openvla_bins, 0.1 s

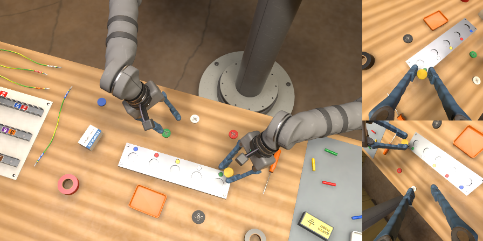R -41 2 1085, 42 40 81, -80 59 12, 48. L 140 153 1102, -48 52 71, -42 -84 33, 29. Camera 1147, -1 -36 -93

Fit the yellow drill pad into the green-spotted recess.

112 120 131 123 123 121 99 128 129 129 128 128 128 51
